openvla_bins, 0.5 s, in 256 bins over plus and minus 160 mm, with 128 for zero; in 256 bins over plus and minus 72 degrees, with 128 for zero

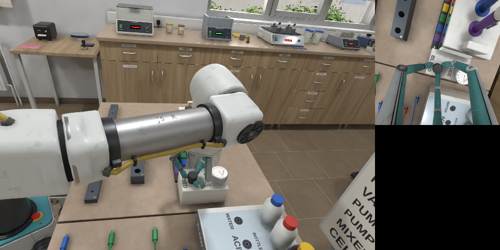R 15 139 593, -13 68 72, 99 17 2, 26, tips 0 -19 200, 17 10 200, -16 10 200. Base. Camera 526, 10 -83 -55

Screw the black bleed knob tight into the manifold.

128 128 128 114 198 202 12 128 135 125 119 123 125 138 122 124 128 128 128
